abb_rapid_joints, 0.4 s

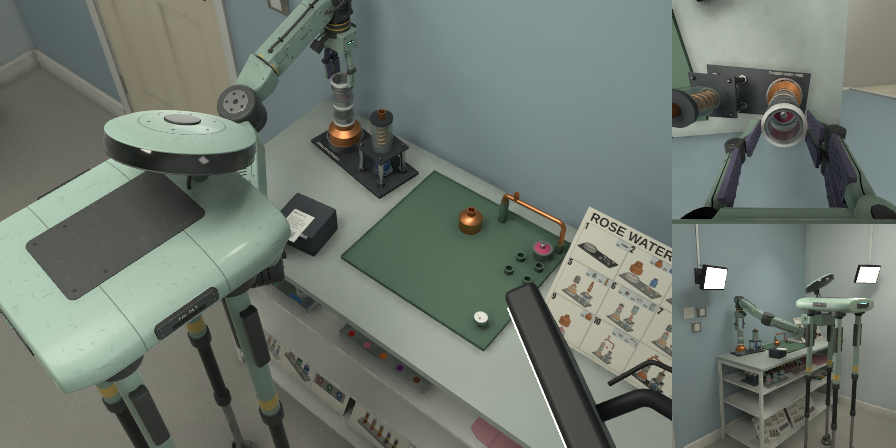R joints -60 110 76 55 -99 -112 0, 755 310 240, 0 0 -100, -1 100 0, 56. Torso joints 597. Base. Camera -257 -909 1442, 41 53 -75, 74 -67 -7
MoveAbsJ [-59.7,109.6,75.9,55.1,-98.9,-112.4,-0.2], vmax, fine, tool0;
g_MoveTo 56.0;
Set_torso [597.0];
Set_base [0.0,0.0,0.0];

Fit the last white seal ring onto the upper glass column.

MoveAbsJ [-60.4,108.5,75.8,56.8,-98.6,-111.6,-1.0], vmax, fine, tool0;
g_MoveTo 47.5;
Set_base [0.0,0.1,0.0];
